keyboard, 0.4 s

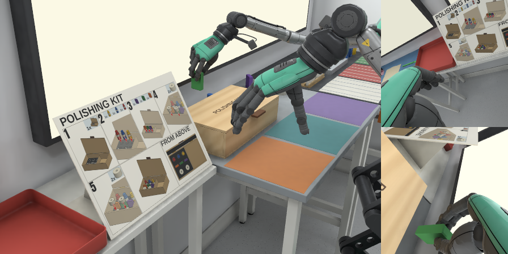R 27 448 1382, -35 90 25, -65 -4 -76, 11, tips 15 33 124, 24 58 126, 7 59 125, -10 43 56, -22 41 51. L 147 323 705, 0 100 0, 98 0 -19, 96, tips 15 12 123, 21 -106 124, 4 -106 125, -13 -107 122, -28 -104 102. Base. Camera 1439, 0 42 91, 100 0 0

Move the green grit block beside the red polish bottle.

R> d20 f1 w25 e3 x11
